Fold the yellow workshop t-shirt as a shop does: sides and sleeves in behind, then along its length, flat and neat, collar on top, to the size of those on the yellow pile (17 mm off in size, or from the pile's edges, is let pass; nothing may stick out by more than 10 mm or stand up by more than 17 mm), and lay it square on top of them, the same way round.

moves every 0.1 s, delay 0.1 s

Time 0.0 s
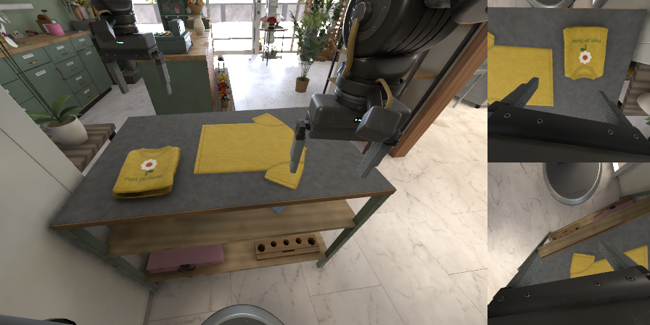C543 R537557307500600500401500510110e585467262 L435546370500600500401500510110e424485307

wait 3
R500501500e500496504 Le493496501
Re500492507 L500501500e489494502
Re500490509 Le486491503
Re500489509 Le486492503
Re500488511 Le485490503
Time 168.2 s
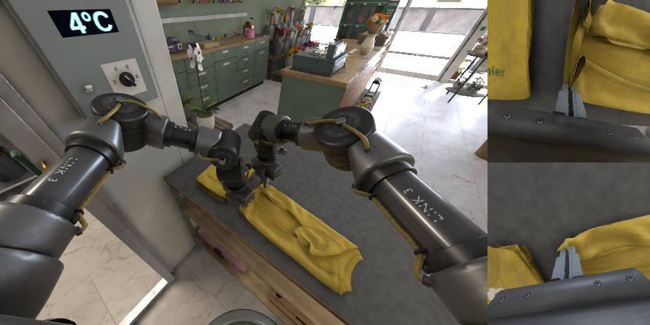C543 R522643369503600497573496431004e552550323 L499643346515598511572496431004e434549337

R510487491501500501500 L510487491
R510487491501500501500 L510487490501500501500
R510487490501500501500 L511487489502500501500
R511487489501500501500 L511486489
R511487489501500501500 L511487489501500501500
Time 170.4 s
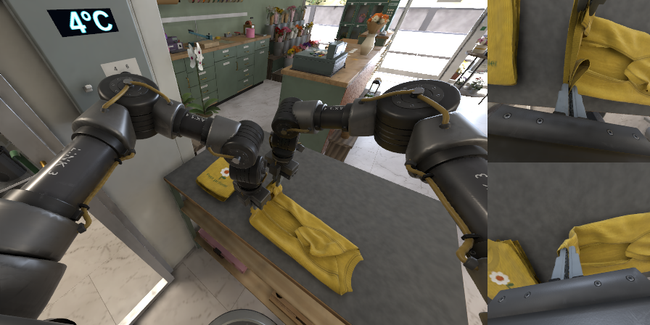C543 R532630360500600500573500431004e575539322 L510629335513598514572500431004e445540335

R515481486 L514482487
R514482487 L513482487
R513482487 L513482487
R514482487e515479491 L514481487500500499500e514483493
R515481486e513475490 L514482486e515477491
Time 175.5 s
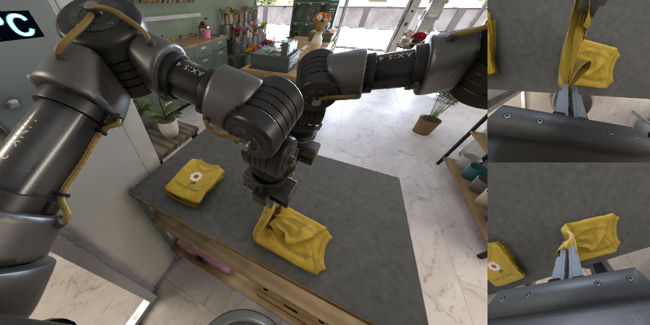C543 R534601346500600499583500444004e583512313 L516601319511598517583500444004e453514325

R478500506501495500500 L482499502500495500500 B500500475
R476500505501495500500 L481500502500495500500 B500500474
R476500504500495500500 L482500502500495500500 B500500475
R477499505500495500500e475498501 L482500501500495500500 B500500474
R477500504500495500500 L482500501500495500500 B500500475
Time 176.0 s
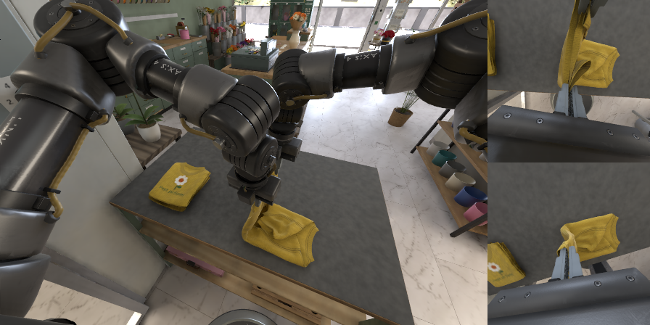C543 R523601349500600500587500451004e572513315 L507601320510598518587500451004e446513327

R477499504500495500500 L481500501500495501500 B500500475
R476499503500495501500 L481499500500495501500 B500500476
R476500503501495500500 L482499500500495500500 B500500477
R477500502501495500500 L483500500500495500500 B500500478
R478500502500495500500 L483500500500495500500e486496499 B500500479
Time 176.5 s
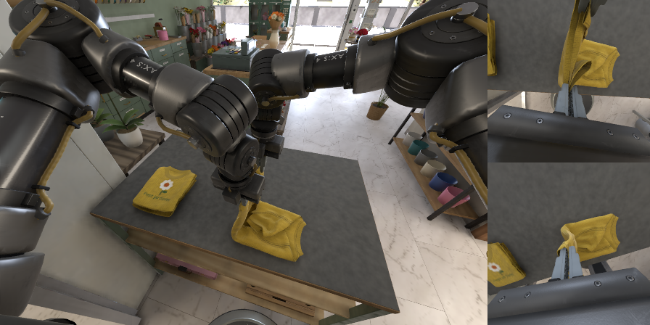C543 R512601350500600500591500459004e561513315 L498600320509598519591500458004e439513327

R479500502500495500500 L483500499500495500500 B500500479
R480500501500496500500 L484500499500496500500 B500500481
R481500500500496500500 L486500498499496500500 B500500482
R481500500500496500500 L486500499499496500500 B500500483
R482500500500496500500 L487500499500496500500 B500500485
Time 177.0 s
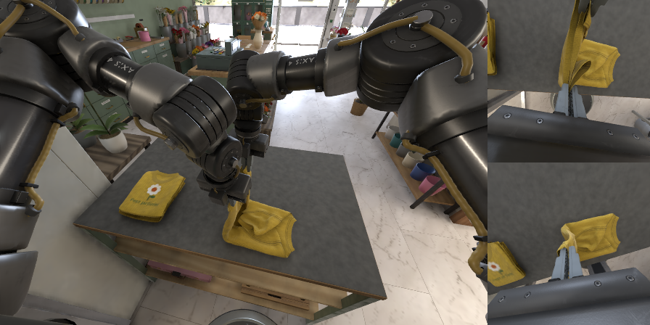C543 R502601351500600500594500466004e550514315 L490600320507598519594500466004e433512327

R484500500500497500500 L487500499500496501500 B500500487
R485499500500497500500 L488499498500497501500 B500500489
R487499500501497500500 L490499498500497500500 B500500490
R488500500 L491500498500498500500 B500500491
R490500499500498500500 L493500499500498500500 B500500493
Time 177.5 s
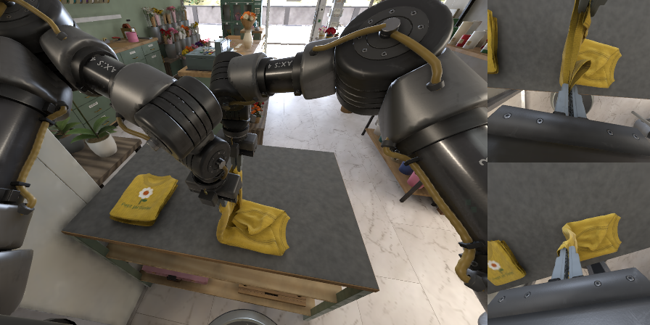C543 R494600351500600500596500471004e542515313 L485600319506598520596500471004e428511327

R492500499 L494500499 B500500495
R494500500500498501500 L495500499500498500500
R494500500 L495500499
R495500500500499500500 L496500499
hold
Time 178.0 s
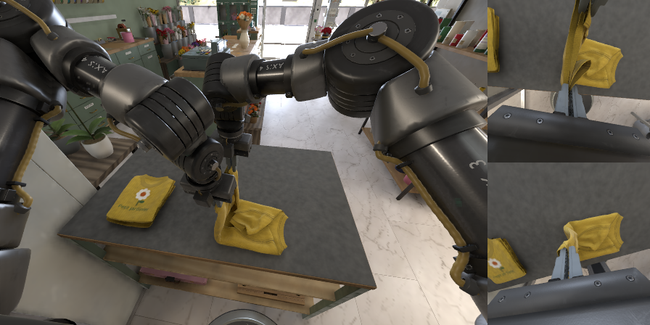C543 R490601351500600500597500474004e539516312 L482601319505598520596500474004e426511327

R498499500 L498500500500499500500
hold
hold
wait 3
R501501500 L501501499
R506505498500500501500 L506505498e510497499
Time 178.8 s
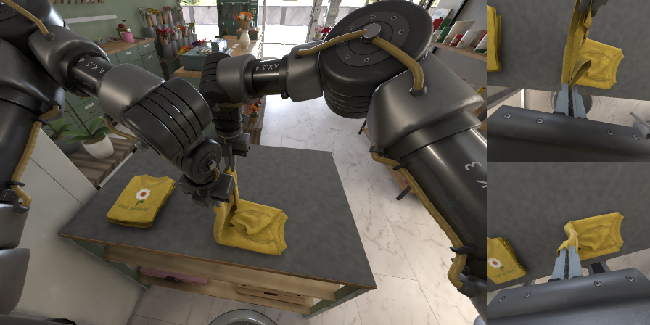C543 R490600351500600500597500474004e538516312 L481601319505598520597500474004e426511327

R512511496 L512511496e520494499
R516514496501500502500 L517514496e526492498
R517515496 L518514495e528493497
R516515496501499502500 L517514496e527499499
R515514495500499502500 L516514495
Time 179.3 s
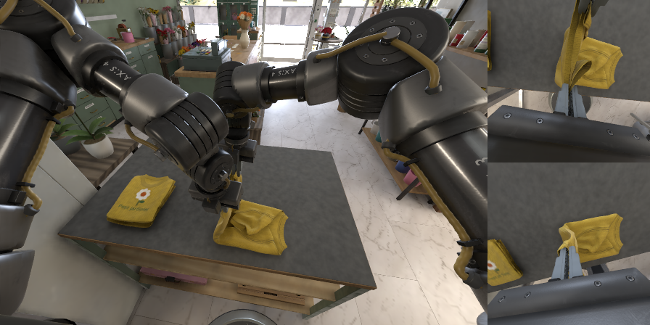C543 R495605350498600501597502474004e546517315 L487606318505598520597500474004e434509326

R515514495500500502500 L516515495
R516514496500500502500 L516515495500499500500
R516515496 L517515496
R517515495501500501500 L516514495
R516515495501500501500 L516514495
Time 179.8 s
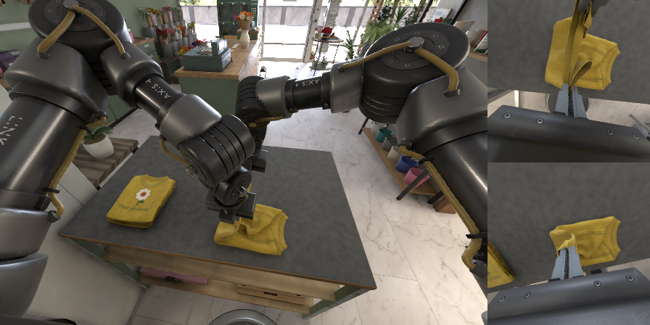C543 R502613347495600501597505475004e557521318 L495613315505598520597500475004e447514327

R515514495501500502500 L516514495
R515514496500499502500 L516515496
R516514496500499502500 L517515496
R516515496 L516515495
R516515495501500502500 L516514495
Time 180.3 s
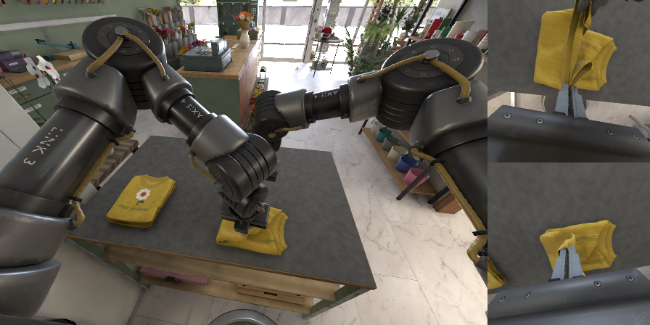C543 R510620345492600502597508476004e567525320 L503620313505598520597500475004e457520328

R516514496501500502500 L516514495
R515514496 L515513496
R510509497500500501500 L511509497
hold
hold
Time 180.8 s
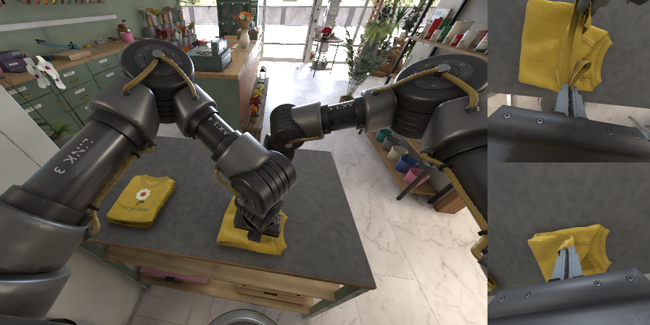C543 R517627343490599503597510476004e575530320 L510627311505598520597500475004e465526328

hold
hold
L500500500500499500500
R500500501
R500500501
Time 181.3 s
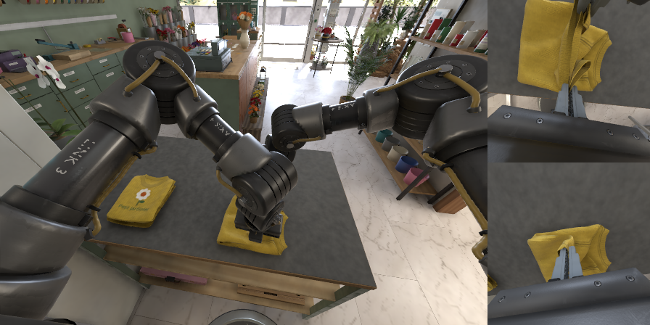C543 R517627343490599503597511476004e576530320 L510627311505598520597500476004e466526328

hold
hold
L500500500
hold
R503502499500500501500 L503502500
R508506498501500502500 L508505498
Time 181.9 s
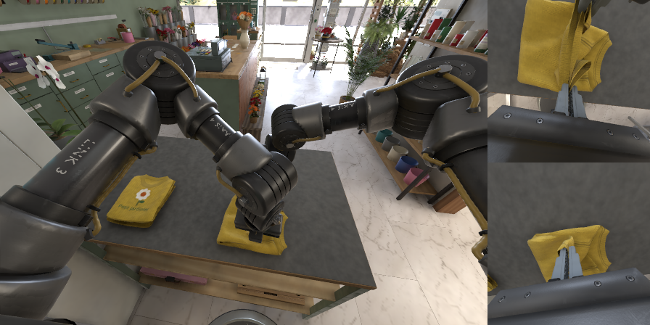C543 R517627343490599503596511476004e576530320 L510627311505598520597500476004e466526328

R513509498501500503500 L512509497
R515510498501500504500 L514510497
R514510498501500504500 L514511497e515508496
R512511497501500504500 L512511497e514508496
R511511497501500504500 L511511497e512508497
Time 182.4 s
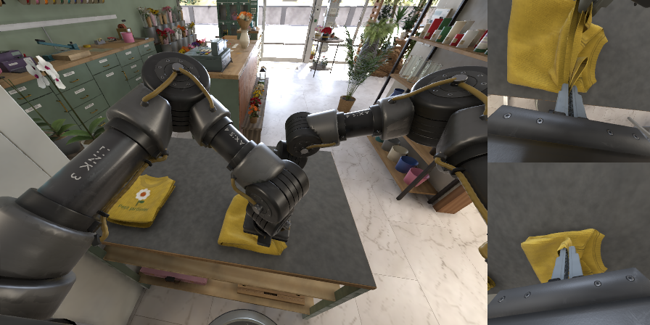C543 R523631342484599504596516476004e584533320 L516631310505598520597500476004e471530327

R511512497501500504500 L511511497
R511512498501500504500e515508497 L511511497
R511512498501500503500 L510512497
R510512498501500503500 L509512498
R509512498501500503500 L509512498
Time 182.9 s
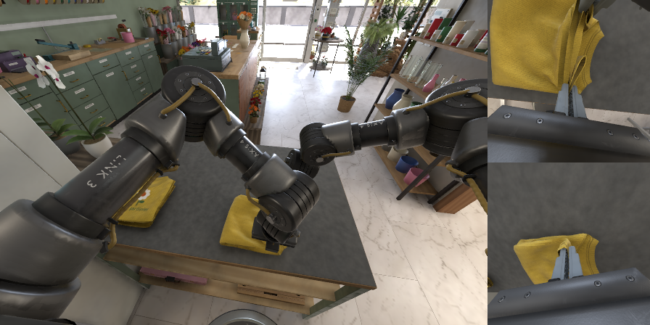C543 R528637341478597506595522477004e593537318 L521637309505598520597500476004e477534325

R508512498501500504500 L508512498
R507512498501500504500 L508513497
R506511498 L505510498
L503505499
hold
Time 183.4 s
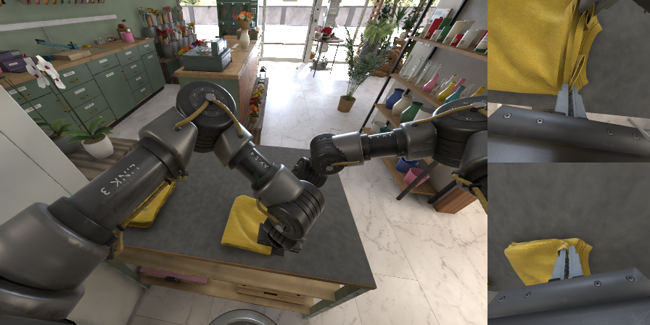C543 R532642340473596507593527477004e600543317 L524642308505598520597500476005e481540324

hold
hold
R501500500500500500523 L501500500500500500522
R502500499 L502500500
R503500499 L503500499
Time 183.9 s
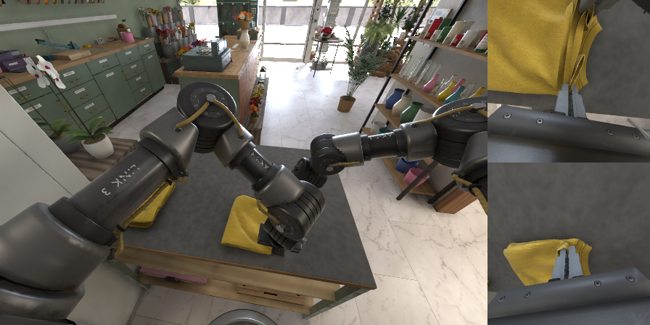C543 R532643340474596507593527477004e600543317 L525643308505598520597500476005e482540324

R503500499
R503499499 L502499499
R503498499 L502499500
R503497499 L502498500
R502496499 L502497499
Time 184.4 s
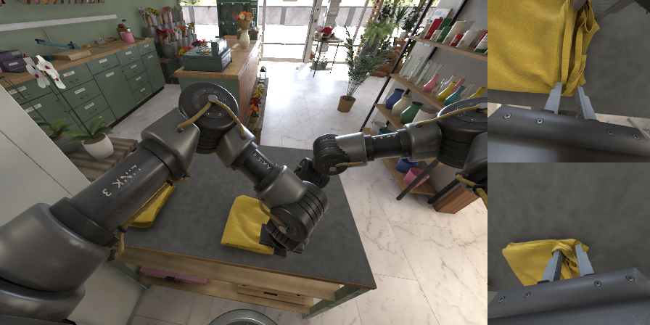C543 R534642340473596507593527477027e601543316 L526642308505598520597500476027e482540323

R501494500499500498500 L501494499
R500492500499500495500 L500492499
R499489501499500493500 L499489500
R499487500498500493500 L499487500
R499485500498500494500 L500484500
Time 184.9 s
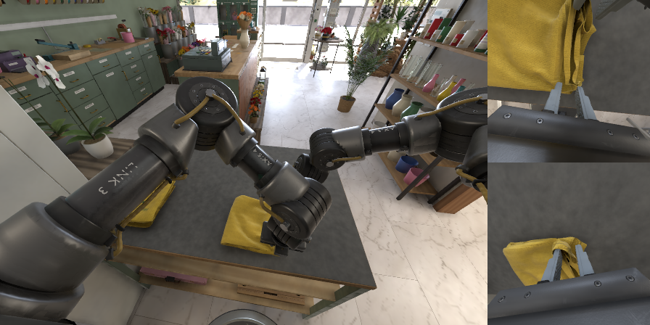C543 R534638340480598505595521477027e599539317 L526639308505598520597500476027e482538323

R500484500498500494500 L500484500
R500489499499500496500 L500489500
L500495500
hold
hold
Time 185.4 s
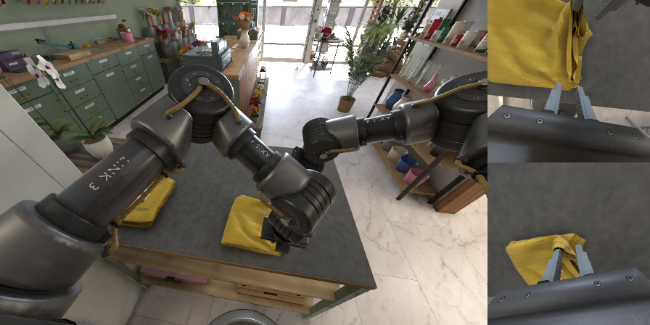C543 R534633340486599503596514476027e594534317 L526633308505598520597500476027e481534323

hold
hold
hold
R495500502500500498500 L499501504500500498500
R490500503499500496500 L499501507501500497500
R486501504499500495500 L498502509502500496500
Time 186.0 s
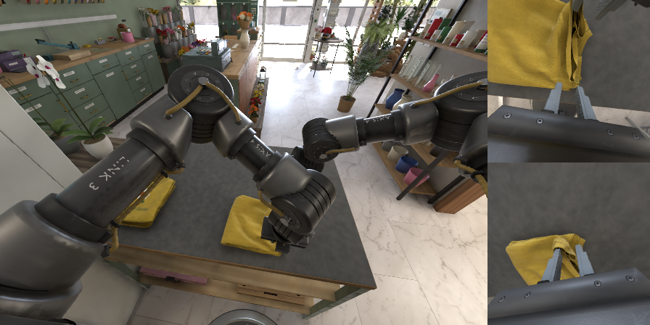C543 R534634340487599503596514476027e592534318 L526634308505598520597500476027e480534323

R487501504499500495500 L498502508502500496500
R490501503499500495500 L499503506502500496500
R492502502499500495500 L500503505502500497500
R494503502499500495500 L500504504502500497500
R495504502499500495500 L499505503501500496500
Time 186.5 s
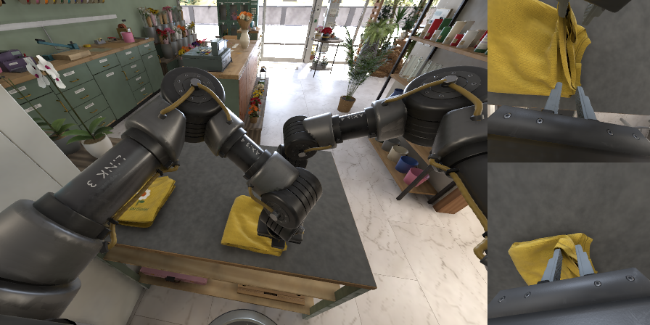C543 R528634342495600501597505476027e581533320 L526635312511597523597494476027e477535325

R497506501 L499507501
R498510500 L500510500
R499514500 L501512500e506507498
R500517500500500500500 L502513500501500500500e505508499
R500515500 L501511500e505509499
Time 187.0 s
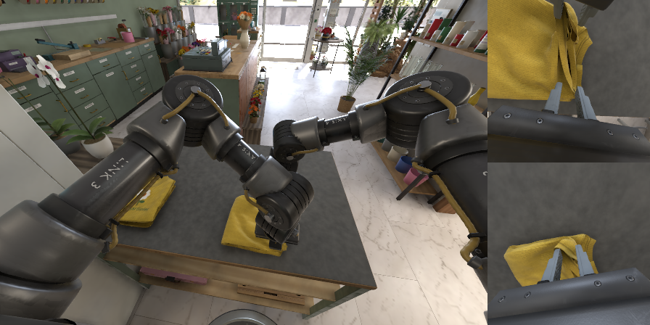C543 R527638342500600500597500476027e576536322 L526639312515596524597491476027e476538327

R499512500 L501509499e503508500
R500505500 L502505500
R503501499 L503502499
R507498498 L505499498
R510498497e507494498 L507499498
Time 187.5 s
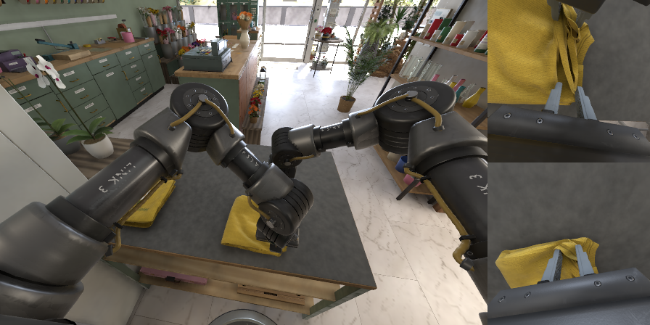C543 R527643342500600500597500476027e575539322 L527643312515596525597491476027e478541326

R512497497 L508499498
R512497497 L508499498e504508499
R513497497 L507499498e501510501
R512499497 L507500498e501511501
R510501497 L506502499
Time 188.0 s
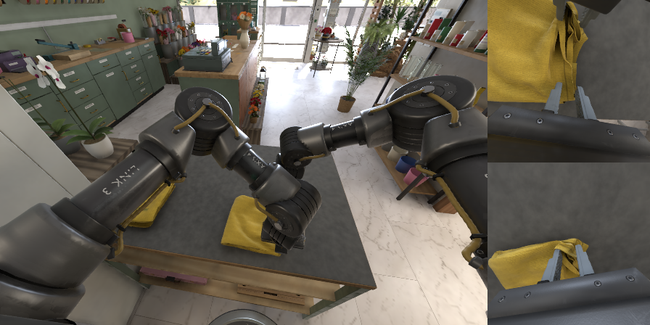C543 R533642341500600500597500476027e580537321 L530642311515596525597491476027e479544326

R509503498 L505502499
R508505498 L504504499
R508507498 L504506499
R507509498 L504508499
R507510498 L503508499
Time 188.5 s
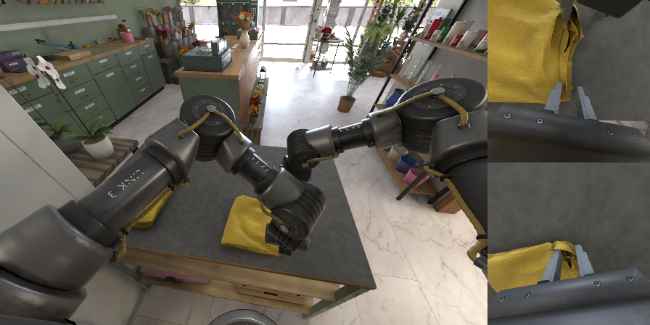C543 R537644340500600500597500476027e584538321 L533644311515596525597491476027e481547325

R504507499 L502505499
R502503499
hold
hold
hold
hold
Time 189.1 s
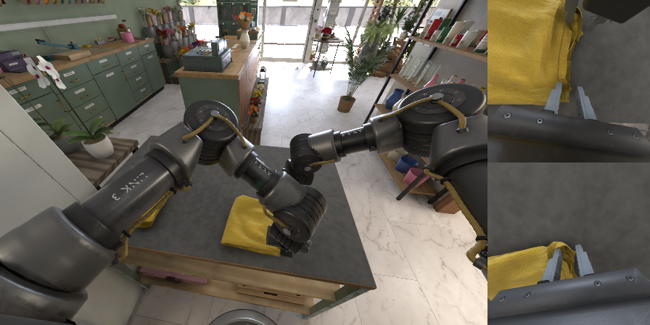C543 R539646339500600500597500476027e585540321 L534646311515596525597491476027e482548325

L500501500
R500501500
R500502500 L500502500
R500503500 L501503500
R500503500 L501503501
R500503500
L500502501
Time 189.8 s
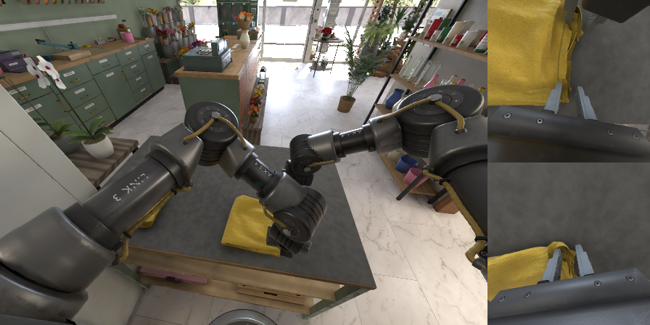C543 R539647339500600500597501476027e585541321 L534647311515596525597492476027e482549325

hold
R501502500
L501502501
hold
R500502500
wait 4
R501497500 L501496500
R501491499499500499500 L501490500
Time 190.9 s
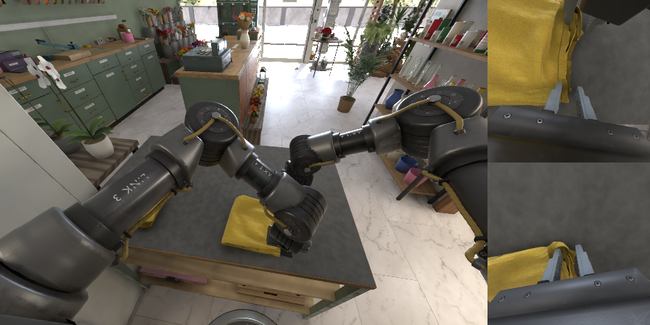C543 R539647339499600501597501476027e585541321 L534647311514596525597492476027e483549325

R501487499 L501488500499500499500
R500486499 L499489499
R500485500 L499491498
R499485501 L499493498500500501500
R499486502 L499495498499500502500
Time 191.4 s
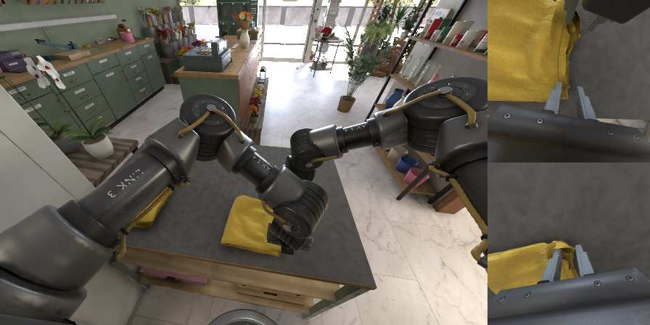C543 R539642339500600500597500476027e586537320 L534642310515596524597491476027e481546325

R498489503 L499496498
R497492504 L499497497499500501500
R495496504 L499498497
R493497505 L499498496499500501500
R492498506 L498498496
